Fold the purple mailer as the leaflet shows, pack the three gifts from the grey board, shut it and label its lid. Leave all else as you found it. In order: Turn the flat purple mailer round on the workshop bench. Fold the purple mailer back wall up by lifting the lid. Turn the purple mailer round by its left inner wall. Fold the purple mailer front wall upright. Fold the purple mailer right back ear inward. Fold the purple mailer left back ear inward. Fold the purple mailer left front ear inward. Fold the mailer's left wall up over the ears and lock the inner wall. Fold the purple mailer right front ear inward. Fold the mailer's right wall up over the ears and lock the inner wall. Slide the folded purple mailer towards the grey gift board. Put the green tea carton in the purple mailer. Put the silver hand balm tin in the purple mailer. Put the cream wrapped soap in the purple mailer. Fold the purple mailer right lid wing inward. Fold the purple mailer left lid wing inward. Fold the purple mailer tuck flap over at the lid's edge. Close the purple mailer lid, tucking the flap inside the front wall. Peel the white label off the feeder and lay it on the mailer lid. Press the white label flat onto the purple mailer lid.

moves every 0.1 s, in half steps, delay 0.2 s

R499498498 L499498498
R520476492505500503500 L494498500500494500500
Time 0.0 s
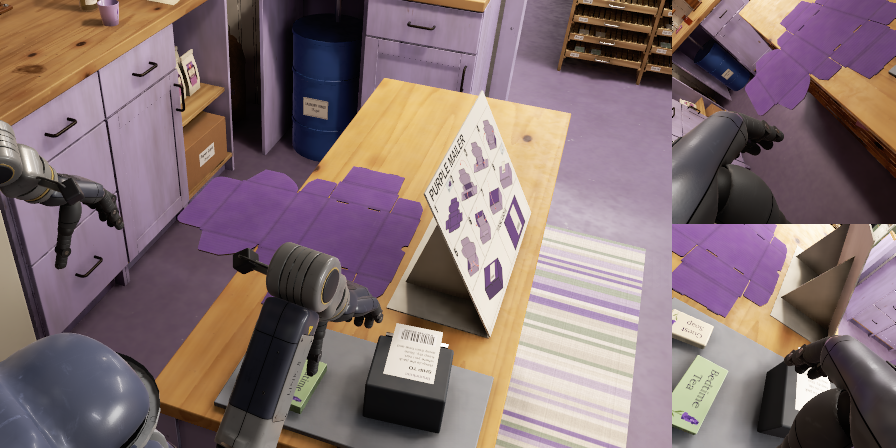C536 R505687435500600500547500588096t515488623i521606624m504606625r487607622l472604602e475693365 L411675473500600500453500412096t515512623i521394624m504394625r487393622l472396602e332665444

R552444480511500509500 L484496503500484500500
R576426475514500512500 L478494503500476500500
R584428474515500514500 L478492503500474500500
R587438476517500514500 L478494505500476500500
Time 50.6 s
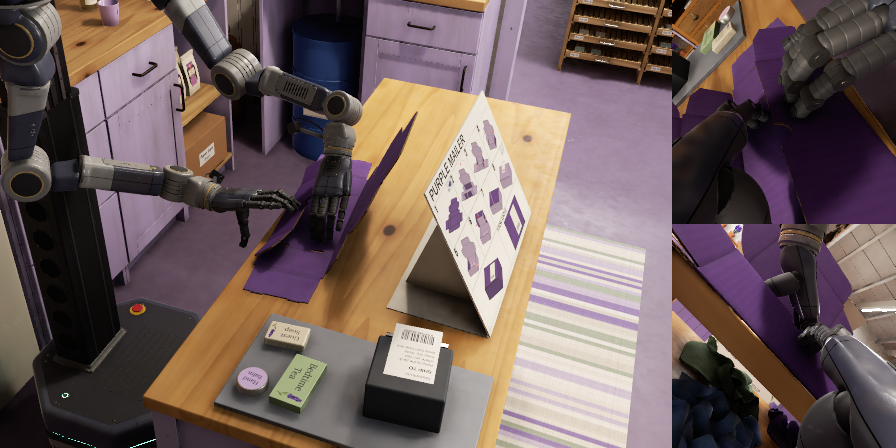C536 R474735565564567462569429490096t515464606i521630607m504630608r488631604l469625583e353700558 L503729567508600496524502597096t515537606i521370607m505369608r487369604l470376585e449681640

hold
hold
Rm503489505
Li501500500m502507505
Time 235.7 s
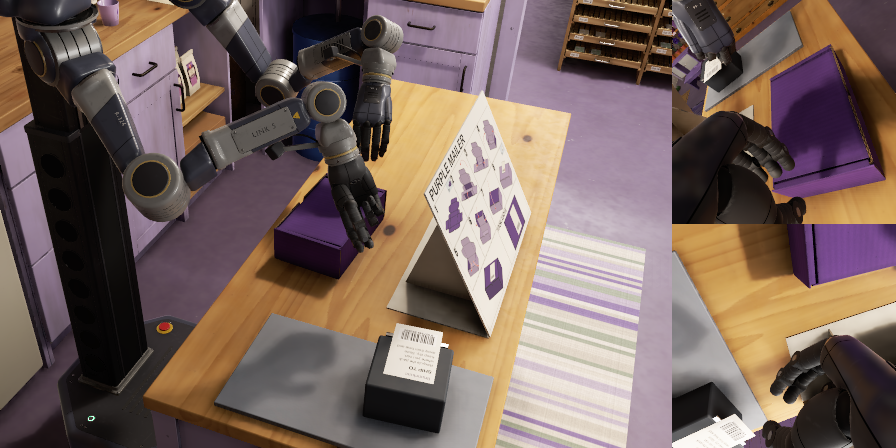C536 R519685491538543418511586550022t515528624i524565625m506565625r490540566l478539559e434661492 L522692581500600499522501598028t515474624i521432625m504431625r487430622l473428609e475682637

R548526431457472503500m500501501r500499500 L509500508499512498500
R511556474455472503500t500499500e485518498 L494500502
R481584514459472502500
R486586515475482501500
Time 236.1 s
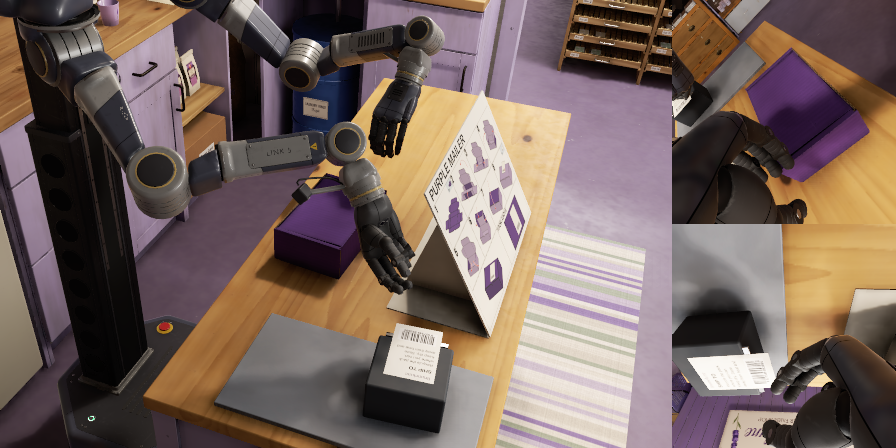C536 R534688471554515417503598520023t515528625i524566625m506566625r490541566l478539560e435658490 L532693586499600500550501586030t515476624i521431625m504431625r487430622l473428609e485671637

R503570497
R506538494
R500512500
R496500501
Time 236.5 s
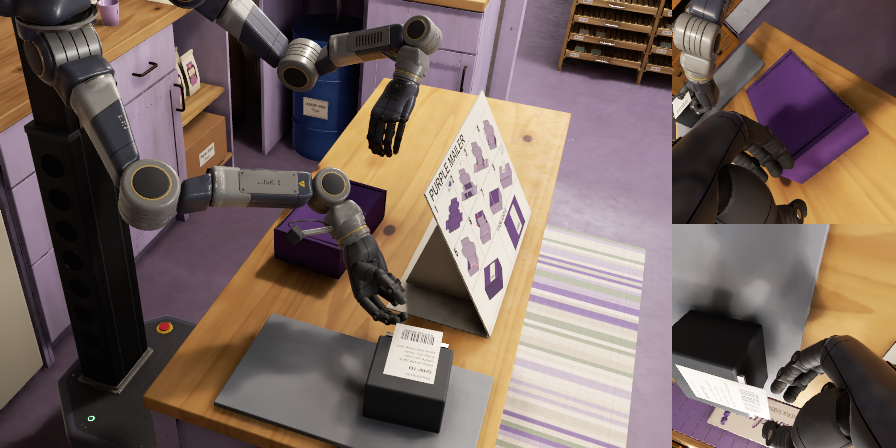C536 R533705471564499423500600499024t515527625i524566626m506566625r490540566l478539560e431665492 L531692586500600500550501587030t515476624i521431625m504431625r487430622l473428609e485671637

hold
hold
R498498501
hold
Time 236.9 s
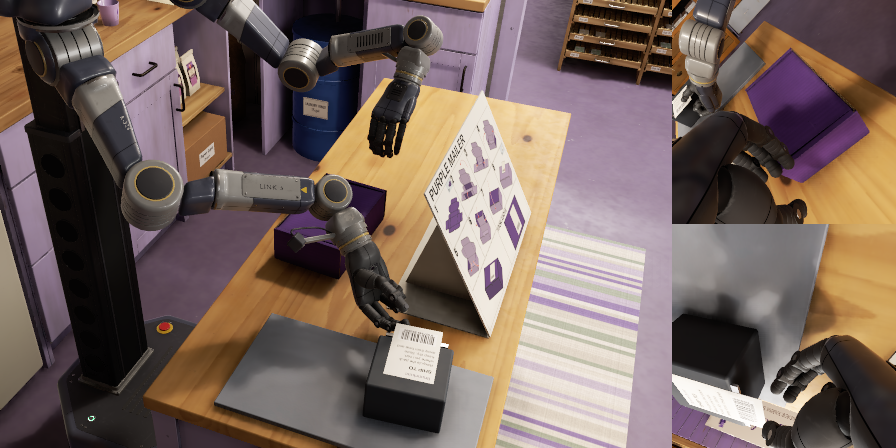C536 R533706471564500423500600500024t515527625i524566626m506566625r490540566l478539560e431666492 L531692586500600500550501587030t515476624i521431625m504431625r487430622l473428609e485671637

L498498499
L496498499
R496496501
hold
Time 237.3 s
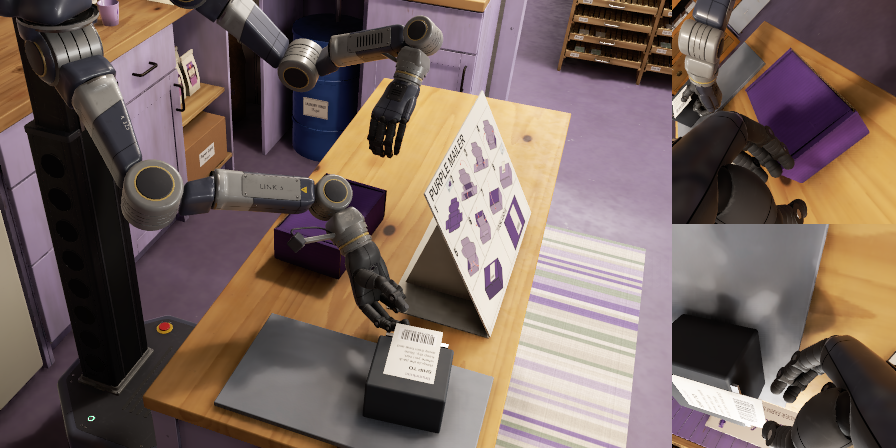C536 R533707471564500423500600500024t515527625i524566626m506566625r490540566l478539560e431666493 L531692586499600500550501587030t515476624i521431625m504431625r487430622l473428609e485671637

hold
R517498480
R536498460
R533498463500498500500
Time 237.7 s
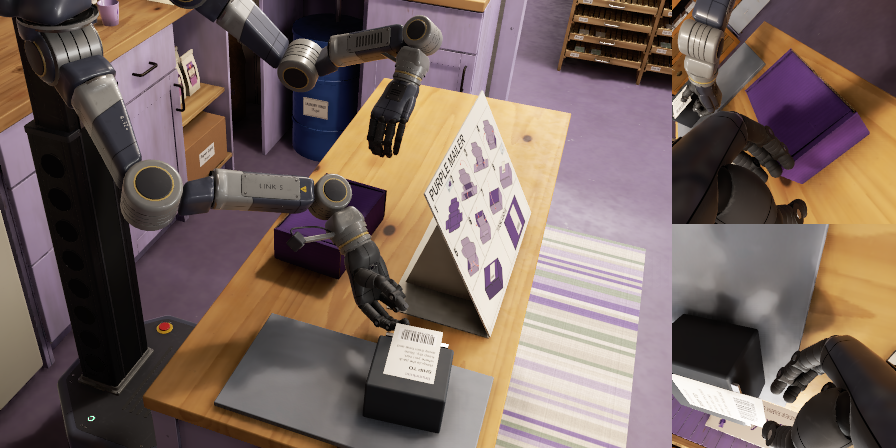C536 R533706471564500423500600500024t515527625i524566626m506566625r490540566l478539560e431666492 L531692586500600500550501587030t515476624i521431625m504431625r487430622l473428609e485672637

R518498478
R505498490
hold
hold
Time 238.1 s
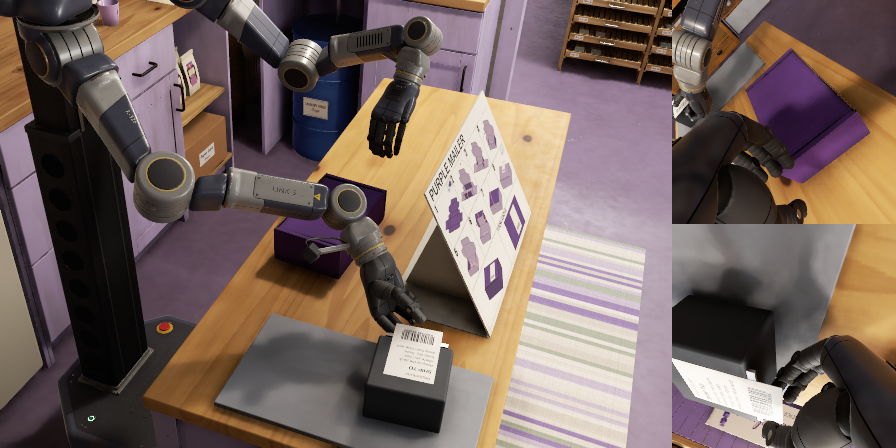C536 R540706464565500424500600500024t515527625i524566626m506566625r490540566l478539560e436662494 L531693586500600500550501587030t515476624i521431625m504431625r487430622l473428609e485672637

hold
Rt500505500i500495500m500495500
Rt500506500i500494500
Rt500506500i500494500m500494500
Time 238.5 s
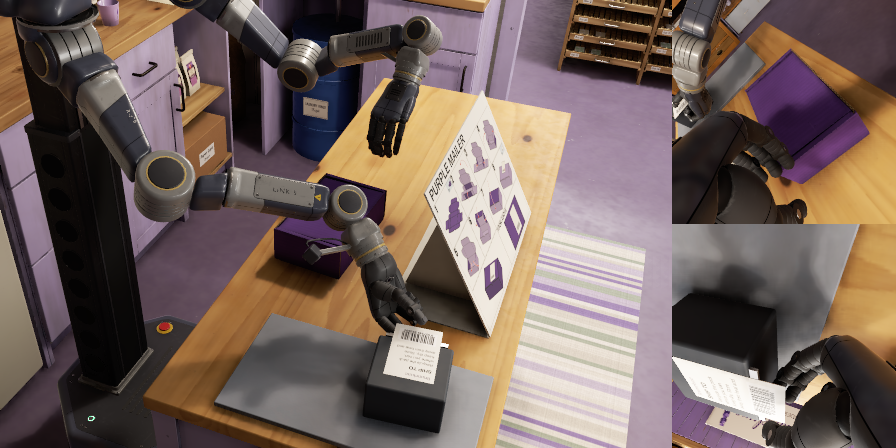C536 R540706463565500424500600500024t515527625i524566626m506566626r490540566l478539560e436662495 L531692586500600500550501587030t515476624i521431625m504431625r487430622l473428609e485672637

Rt500505500i500494500m500494500
Rt500505500i500494500m500494500
Rt500505500i500494500m500494500
Rt500505500i500493500m500494500
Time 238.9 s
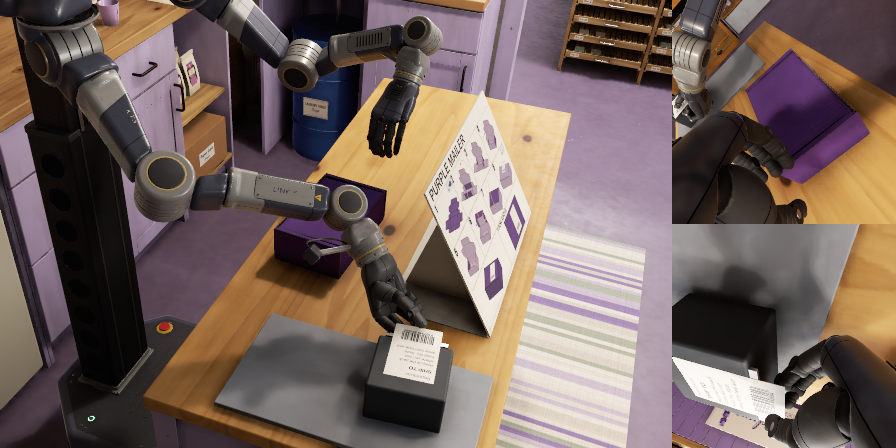C536 R540706463565500424500600500009t515534625i524558626m506558626r490540566l478539560e436662495 L531692586500600500550501587030t515476624i521431625m504431625r487430622l473428609e485672637

Rt500505500m500495500
R498498501t500503499i500497499m500499499
Rt500507497i499495498m500498498r500500499l501500499
Rt501512495i498494497m500496497r500500497l501500497
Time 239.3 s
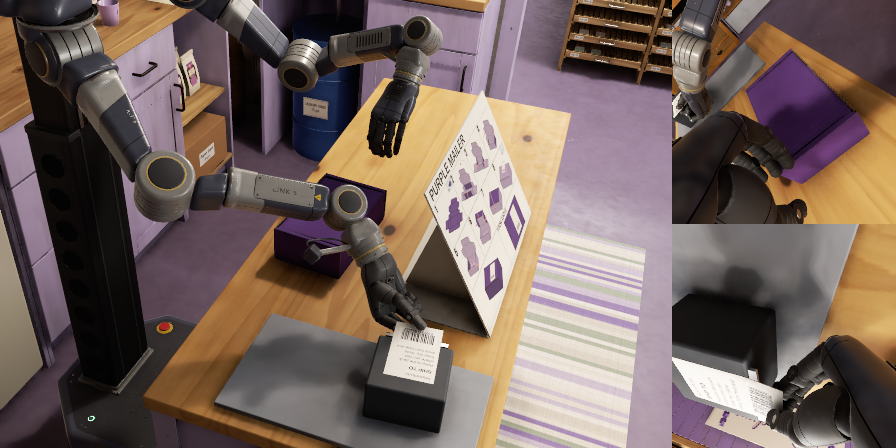C536 R540706464565500424500600500000t515538625i524553626m506552626r490540566l478539560e436662495 L531692586500600500550501587030t515476624i521431625m504431625r487430622l473428609e485672637

Rt502515494i498495497m500494496
Ri499496498m499494497r500500497l501500497
Rt502516495r500500497l501501497
Ri499496498r500500497
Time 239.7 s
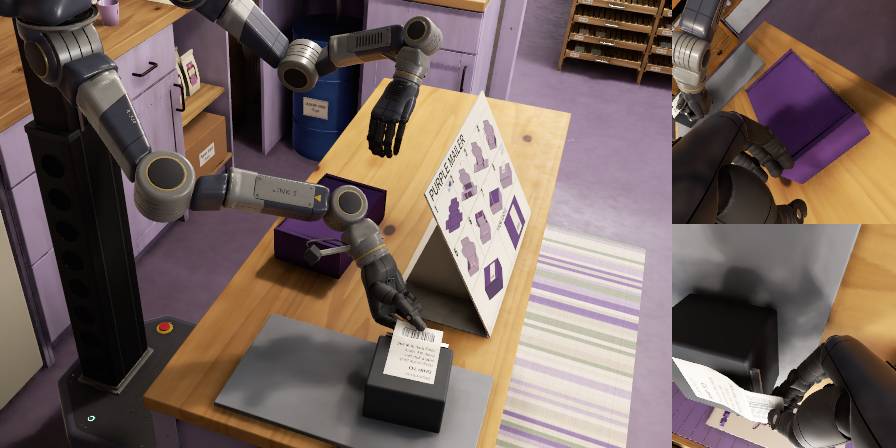C536 R540706463565500424500600500000t515539624i523549625m507551624r490540563l479539557e436662495 L531692586500600500550500587030t515476624i521431625m504431625r487430622l473428609e485672637

Rr500500497l500500498
Rt502515494r500500497l500500498
hold
hold
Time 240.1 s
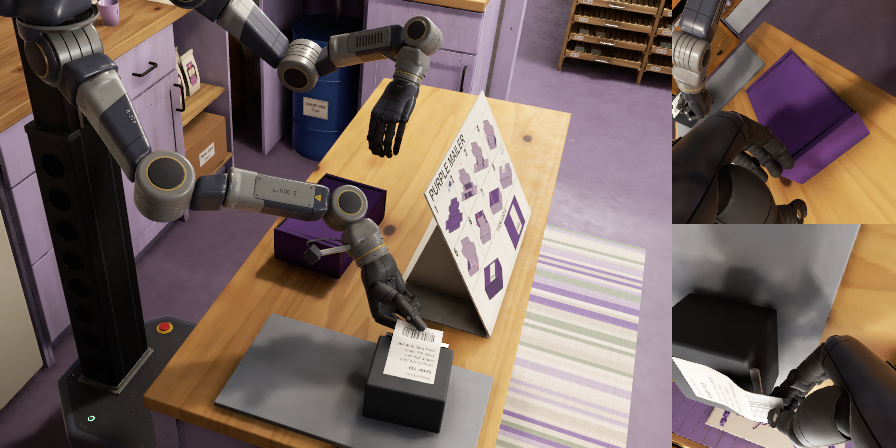C536 R540706463565500424500600500000t515540625i523549625m505551624r490540560l479539554e436662495 L531692586500600500550501587030t515476624i521431625m504431625r487430622l473428609e485672637

R498482501513500496500r500501498l500501498
R497464497525502492500
R496456493529500493500
R495460489531500493500r499502499l500501499
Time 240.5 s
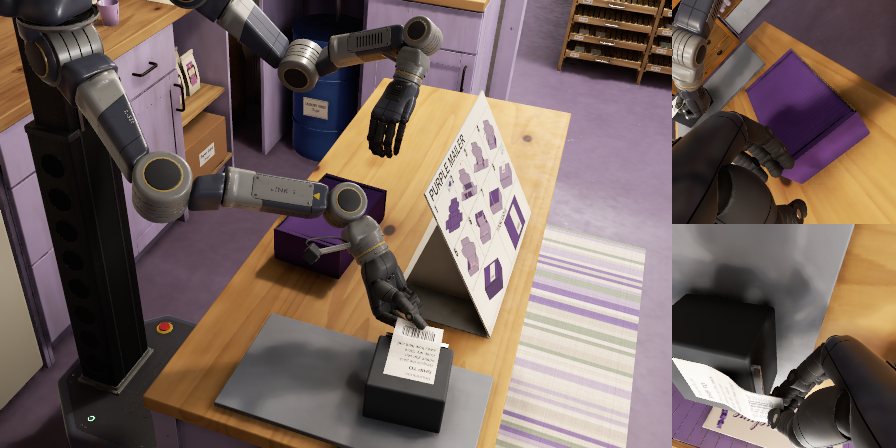C536 R540704463565504424502600507000t515539624i523549625m505551624r490540557l479540552e435662493 L531692586500600500550501587030t515476624i521431625m504431625r487430622l473428609e485672637

R495462489531500493500
R496462487531500493500
R493460485531500493500
R493456485529500493500
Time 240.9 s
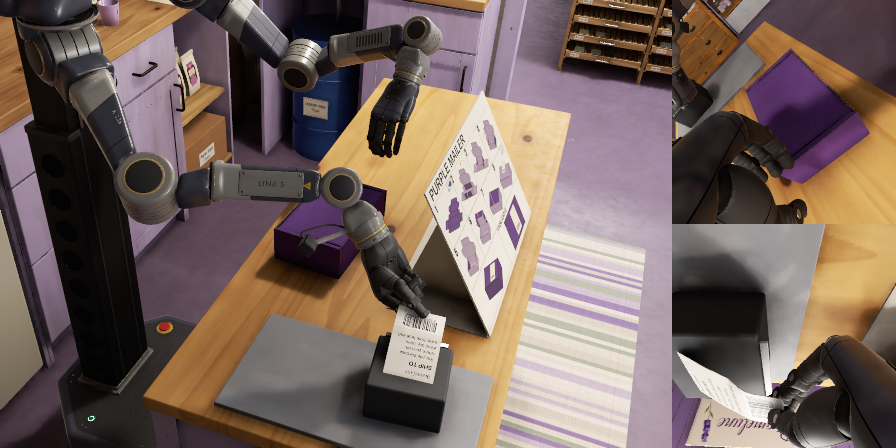C536 R540696461565518426507595530000t515539624i523549625m505551624r490542556l478541551e431660488 L531692586500600500550501587030t515476624i521431625m504431625r487430622l473428609e485672637

R493450483529500493500
R493452483529500491500
R495468489517500495500
hold
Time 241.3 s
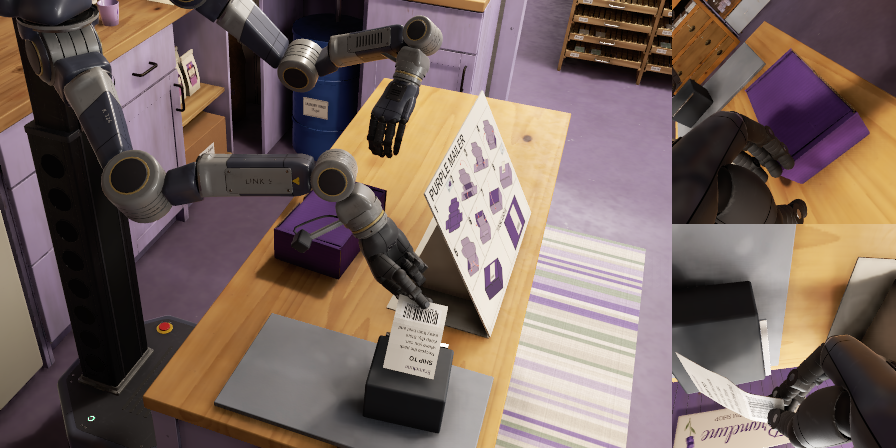C536 R539686457567531432512585552000t515539624i523549625m505551624r490542556l478541551e429656485 L531692586500600500550501587030t515476624i521431625m504431625r487430622l473428609e485672637

hold
hold
hold
hold
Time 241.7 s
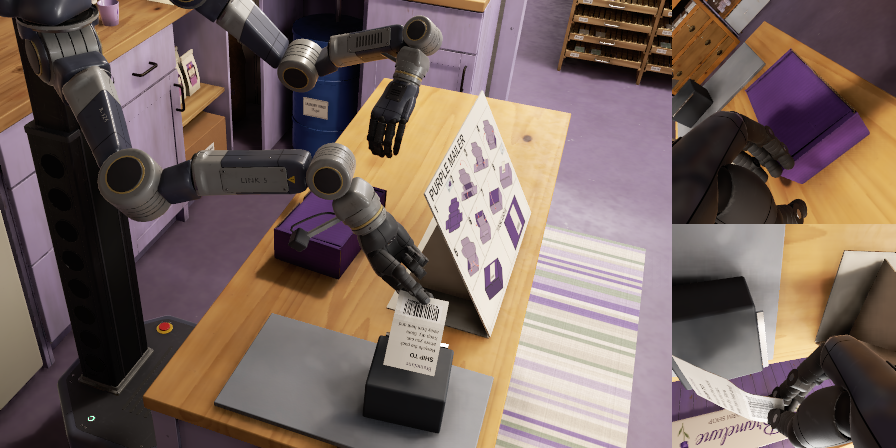C536 R539684456567534434514582556000t515539624i523549625m505551624r490542556l478541551e428655484 L531692586500600500550501587030t515476624i521431625m504431625r487430622l473428609e485672637

hold
R497498503
hold
hold
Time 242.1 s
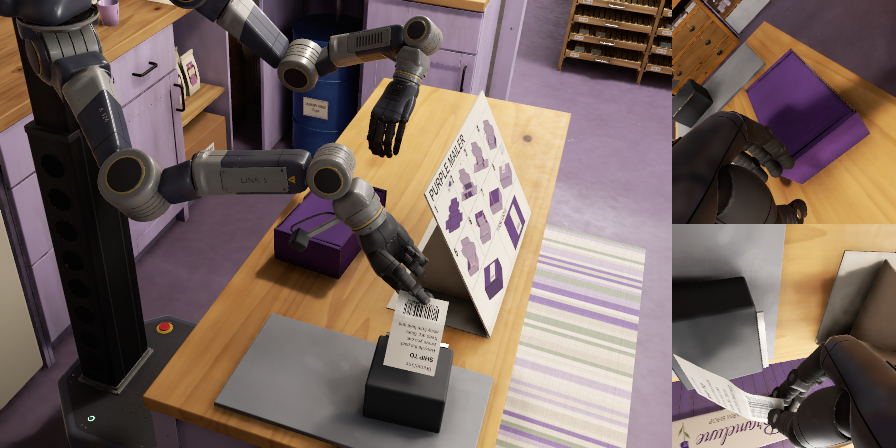C536 R539684457567534434514582556000t515539624i523549625m505551624r490542556l478541551e428655484 L531692586500600500550501587030t515476624i521431625m504431625r487430622l473428609e485672637

hold
R473496548500490500500e476512489
R452492596500478500500
R444492611500474500500
R444492611500474500500
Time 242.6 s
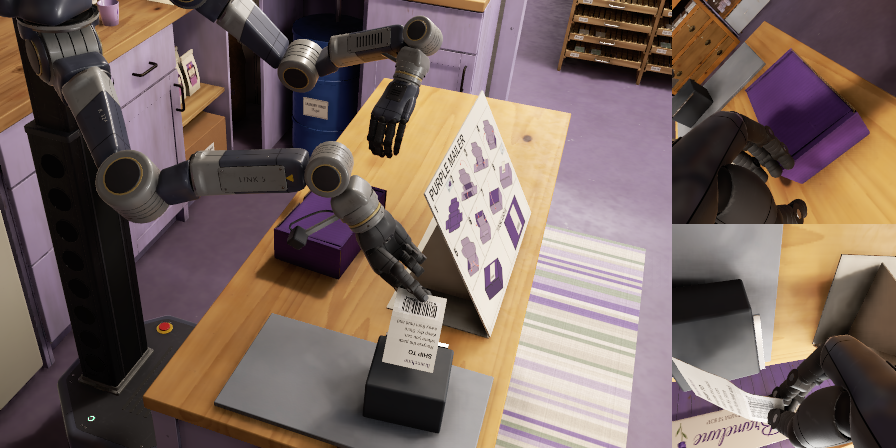C536 R537684461569534436512582556000t515539624i523549625m505551624r490542556l478541551e426656482 L531693586499600500550501587030t515476624i521431625m504431625r487430622l473428609e485672637

R447494613500472500500t501515494i499497498m500494497r500501500
R448494612502472499500
R448494610502472499500
R446494611500470500500e480514502
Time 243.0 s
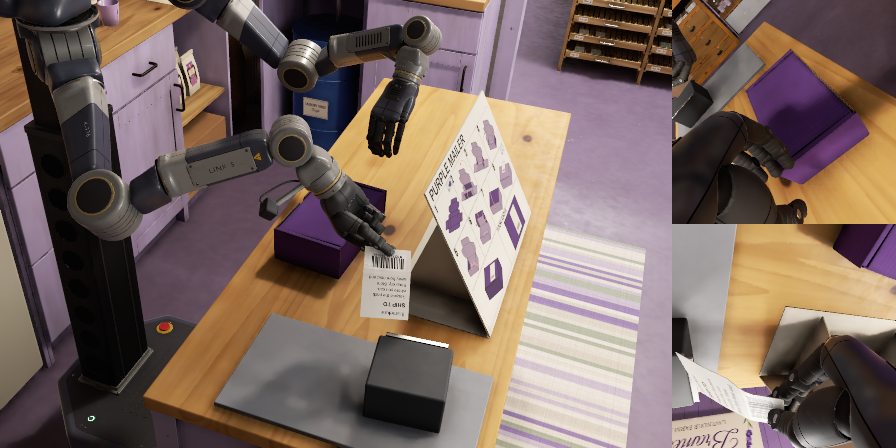C536 R525683486581533451500582557000t515539624i523549625m506551624r490542556l478541551e415664481 L531692586500600500550501587030t515476624i521431625m504431625r487430622l473428609e485672637

R446494611500468500500
R445496609501466502500 L498498499502502499500
R447498608501464502500 L497498484504508499500
R449498608500462500500 L498500467504514499500
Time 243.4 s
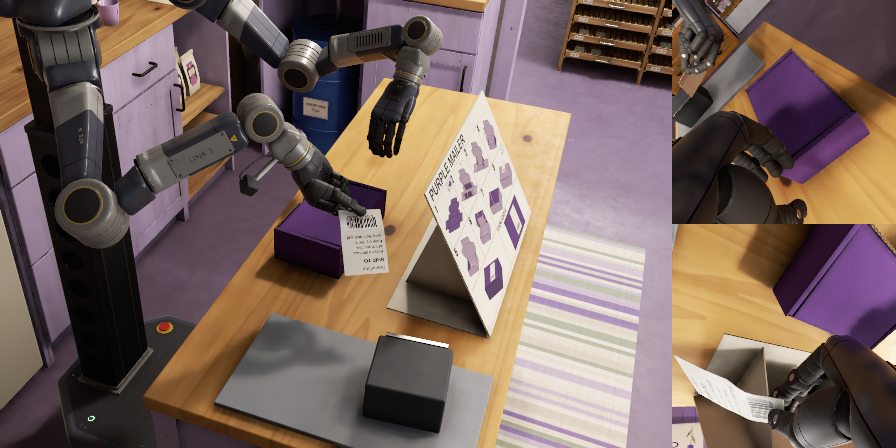C536 R514681511590533471488582556000t515539624i523549625m506551624r490543556l478541551e410669482 L531692586500600500550501587030t515476624i521431625m504431625r487430622l473428609e485672637

R449500606500454500500 L498502459504516501500
R453502598500446500500 L496500459506516500500
R463506572500440500500 L495500462506514498500
R476510545500436500500i500498499 L493502462504512499500
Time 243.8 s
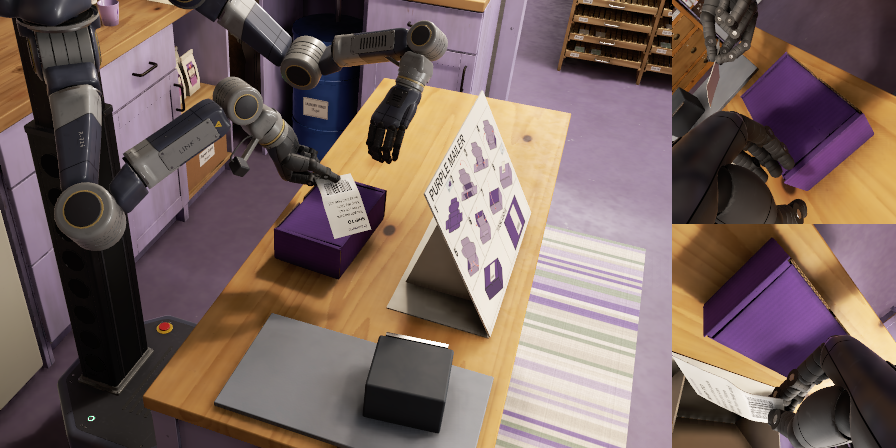C536 R503681536594534499471582549000t515539624i523549625m506551624r490543556l478541551e409671484 L531693580499600503558498582030t515476624i521431625m504431625r487430622l473428609e488667632

R491514517501440502500 L489502464502510499500
R500518500500450500500 L488504466
R501536498500470500500 L484506469500502500500
R500554500500490500500 L481506470
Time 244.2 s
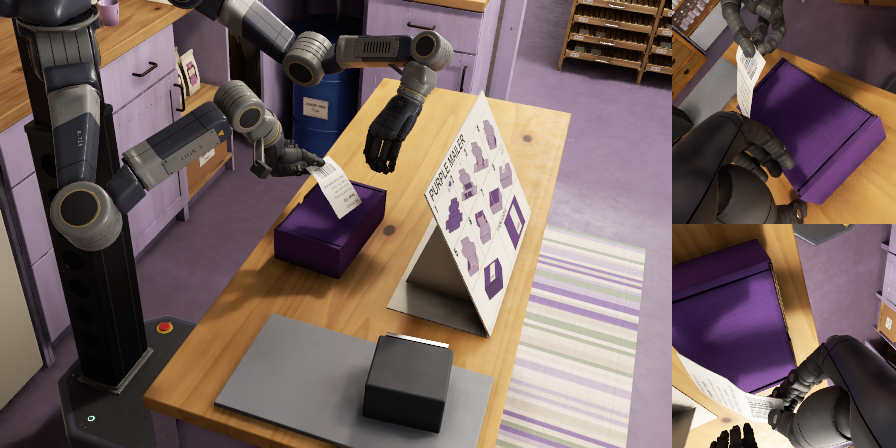C536 R497684548584534541452582531000t515539624i524549625m506551624r490543556l478541551e408669482 L530693571500600506565495576030t515476624i521431625m504431625r487430622l473428609e490663625

R492554507 L481508472
R482544510e476518509 L481512472499500498500
R481536508500500500500e480500498 L481516472
R487530504e489486485 L481516472
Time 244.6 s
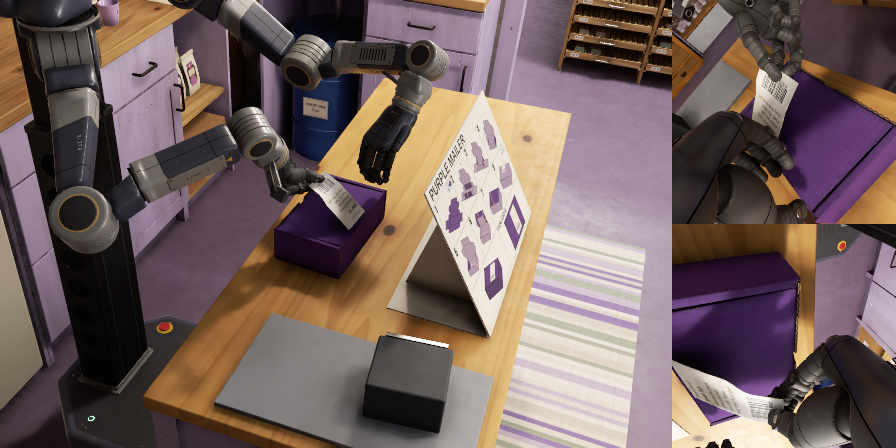C536 R496694549578534552448582525000t515539624i524549625m506551624r490543556l478541551e405673484 L527695564500600507566495575030t515476624i521431625m504431625r487430622l473428609e488663621

R493518504e498486486 L489510485
R497506503
L499498502
hold
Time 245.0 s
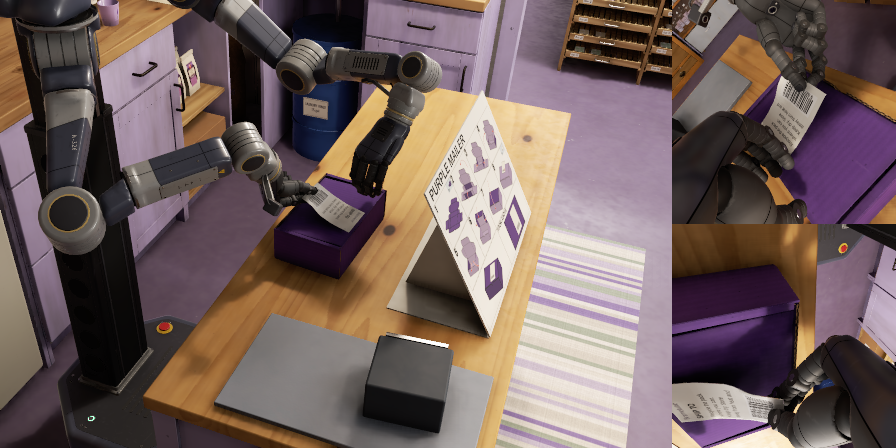C536 R494700550578534552448582525000t515539624i524549625m506551624r490543556l478541551e402672483 L524698558501600507566494575030t515476624i521431625m504431625r487430622l473428609e487664619

hold
hold
R495498504 L475502466
R491498505 L454508432
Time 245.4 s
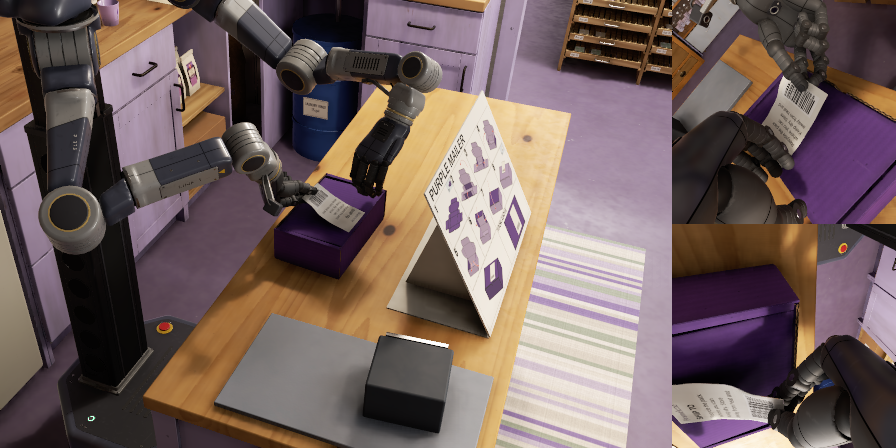C536 R494701550578534552448582525000t515539624i524549625m506551624r490543556l478541551e402672483 L524698558501600507566494575030t515476624i521431625m504431625r487430622l473428609e487664619

L450520432
R494500502 L457530448498500501500
L475534472
L490532495
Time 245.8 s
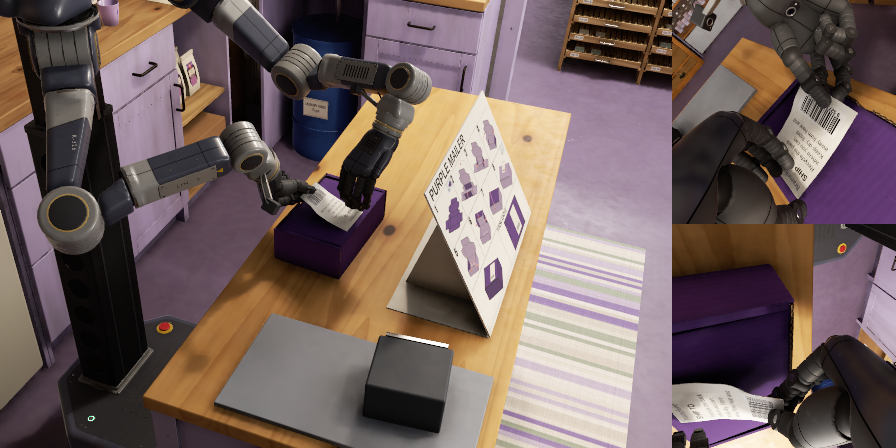C536 R493700550578534552448582525000t515539624i524549625m506551624r490543556l478541551e401672483 L516701547501600507566494575030t515476624i521431625m504431625r487430622l473428609e484666613

L497518503
L500510506i500499501
Rt502516495i499498499m500493497
Lm500497502
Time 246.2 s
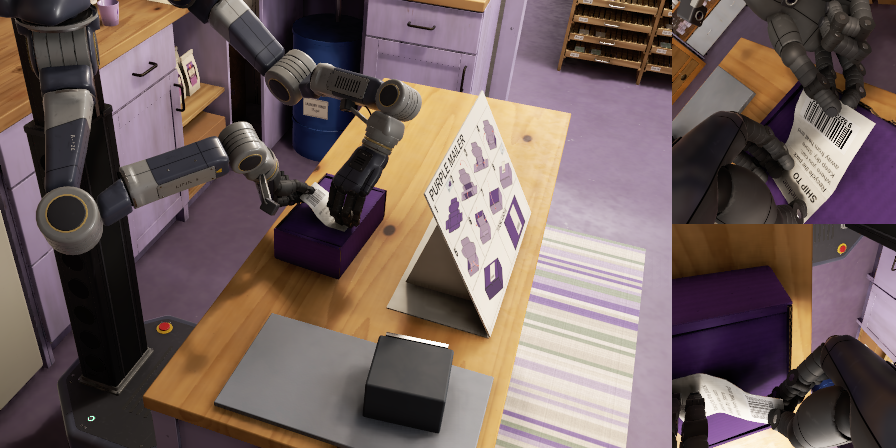C536 R492701550578534552448582525000t515539624i524549625m506551624r490543556l478541551e401672483 L513706543501600505566496575029t515476624i521432625m504432624r487430622l473428609e482668612

Rt502512496i500501500m499495497 Li500498501
Rt500504499i500499500m499498499
R501498502t500499499i500501500m500501499 Lm499497502
Rt500498500i500502501m500502500 Lm499497502
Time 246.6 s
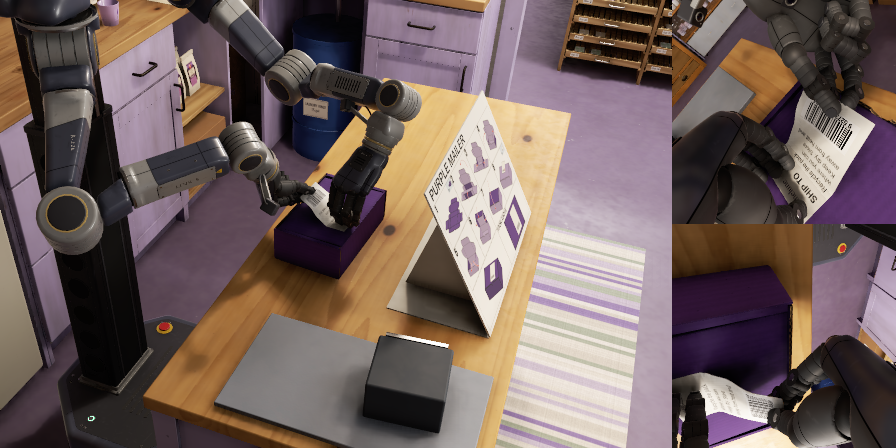C536 R492701550578534552448582525000t515540625i524550625m507551625r490543556l478541551e401672483 L513706543501600505566496575029t515476624i521432625m504432624r487430622l473428609e482668612

Rt500497499i501505501m500504500 Li500498500m499496502
Rt500496500i501505501m500505500 Li500497500
Rt500494500i501512500m500506500r500499502l500500503
Rt500497500i501514499m500505501r500498506l500499503 L501510504
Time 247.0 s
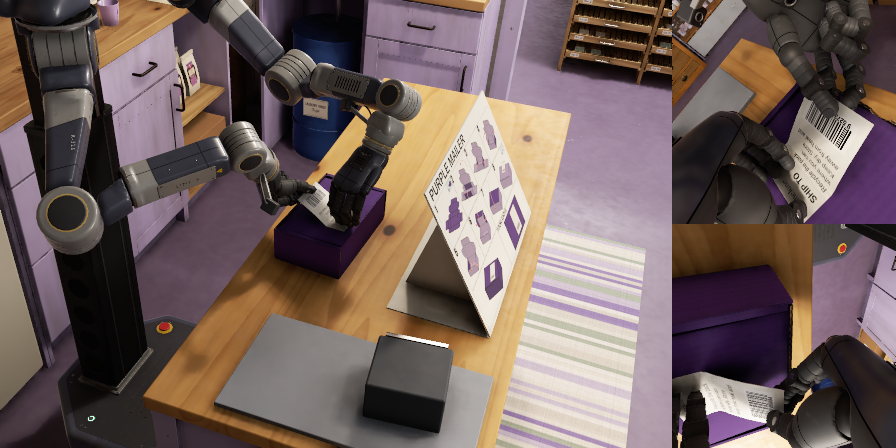C536 R493700550578534552448582525000t515537624i524550626m506553624r490543556l478541551e401672483 L513706543500600505566496575029t515476624i521432626m504432625r487430622l473428609e482668612

Ri500514498r500499504l501498506 Lm500495502
Rt500501500i499509497l500499504
Ri499499500r500500502l500500503
Ri500495501l500500502 Lm500495503
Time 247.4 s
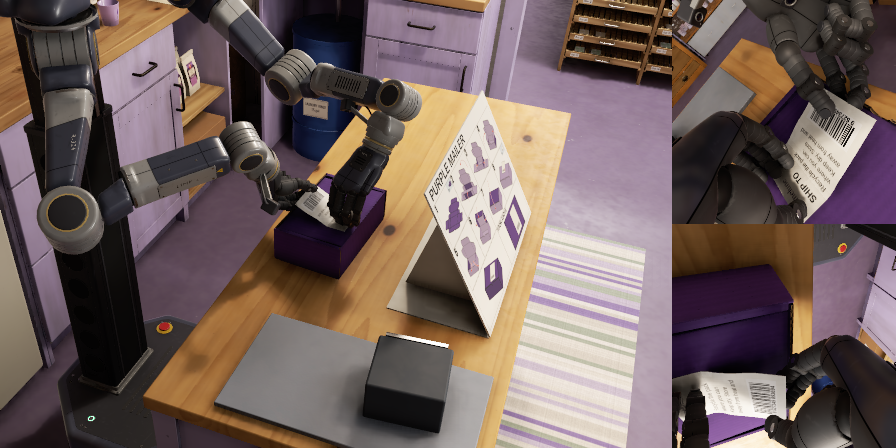C536 R493700550578534552448582525014t515533624i524563625m506560625r490541561l478540554e401672483 L513706543500600505566496575030t515476624i521430625m504432625r487430622l473428609e482667612

Rm500501500r500500502 Li500499500m500494503
Rr500500502l501500501
Ri500498500r500500502l501500501 Li500500501
Ri500499500r500500502
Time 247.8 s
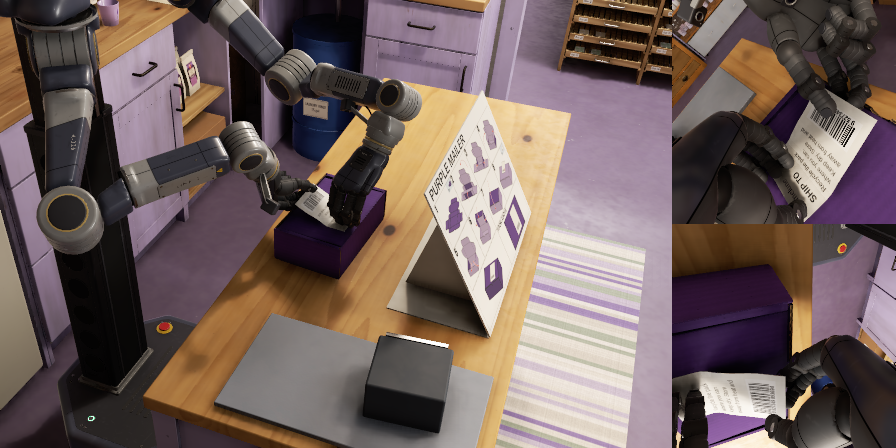C536 R493700550578534552448582525013t515533624i524562625m506560625r490541563l478540558e401672483 L513706543501600505566496575030t515476624i521430625m504432625r487430622l473428609e482667612

Rl500499501 Lm500493503
Rr500499501
Rm500499500r500499501 Li500501500
Li500501499
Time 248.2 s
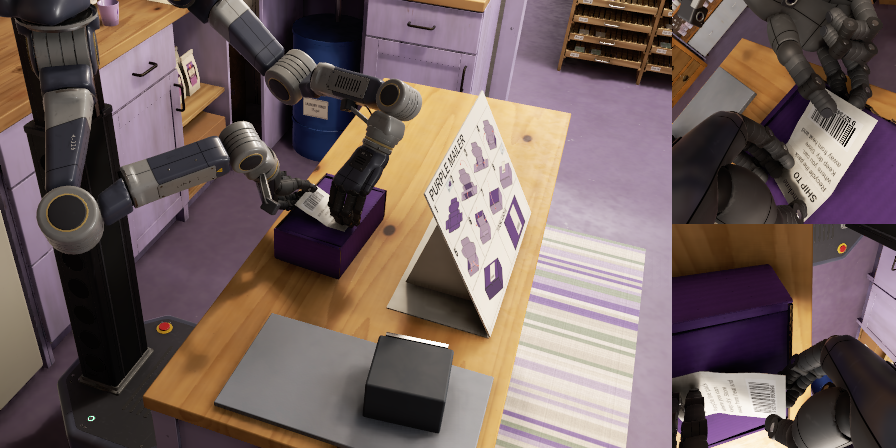C536 R493700550578534552448582525012t515533624i524560625m506561625r490541565l479539559e401672483 L513706543501600505566496575030t515476624i521430626m504432625r487430622l473428609e482667612

Lm499493503
Lm499492503
R500500500
hold
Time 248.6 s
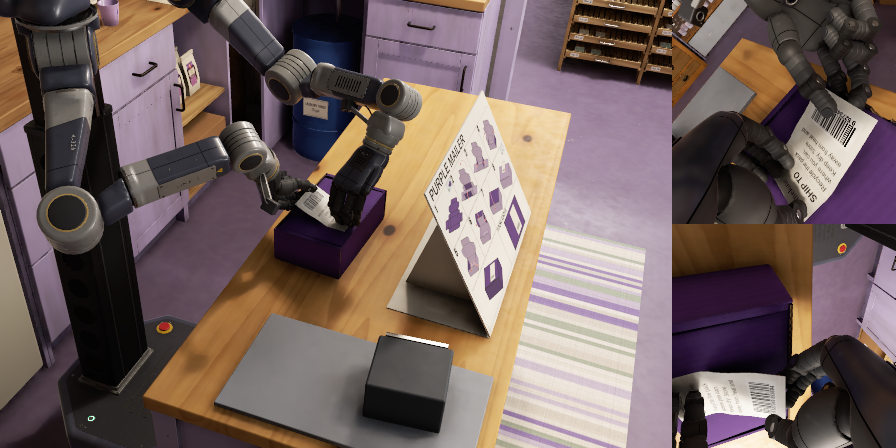C536 R493700550578534552448582525012t515533624i524560625m506560625r490540566l478539560e401672483 L513706543501600505566496575029t515476624i521431625m504432625r487430622l473428609e482667612

hold
hold
R497500505 Lm500491503
R494498508
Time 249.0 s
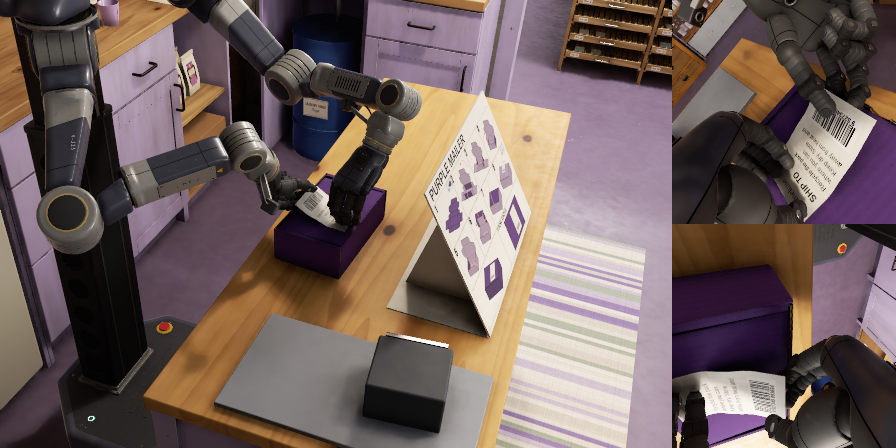C536 R493700550578534552448582525012t515533624i524560625m506560625r490540566l478539560e401672483 L513706543501600505566496575030t515476624i521431625m504432625r487430622l473428609e482668612

R486498510
R481498512
R475494514
R469492514500502500500
